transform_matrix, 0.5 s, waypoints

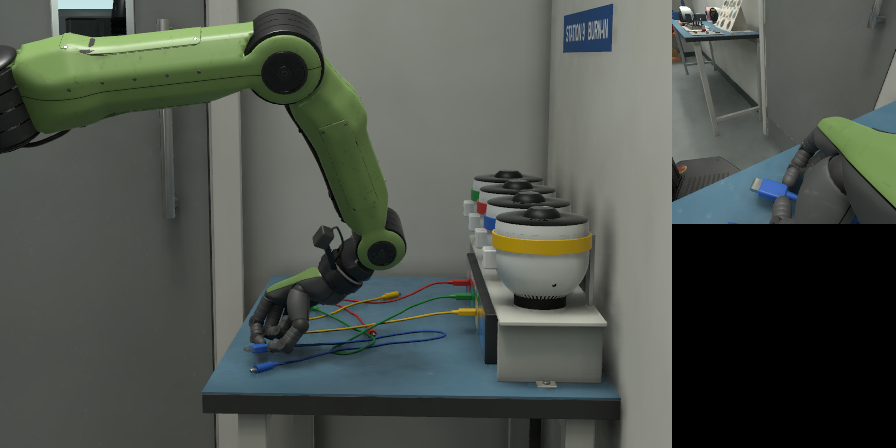R 328 -379 12, -45 23 -86, 45 89 0, 4, tips 18 33 107, 18 59 108, 7 44 66, -10 40 59. Base. Camera -871 -1077 406, 89 44 -16, 44 -90 -1
matrix: -0.769 0.452 -0.452 0.328 0.388 0.892 0.232 -0.379 0.508 0.003 -0.861 0.012; gripper: 0.004; thumb: 0.018 0.033 0.107; index: 0.018 0.059 0.108; middle: 0.007 0.044 0.066; ring: -0.010 0.040 0.059
base: 0.000 0.000 0.000

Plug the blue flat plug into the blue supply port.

matrix: -0.699 0.447 -0.558 0.327 0.349 0.894 0.280 -0.378 0.625 0.000 -0.781 0.047; gripper: 0.000; thumb: 0.018 0.038 0.104; index: 0.019 0.053 0.105; middle: 0.007 0.045 0.063; ring: -0.010 0.042 0.056
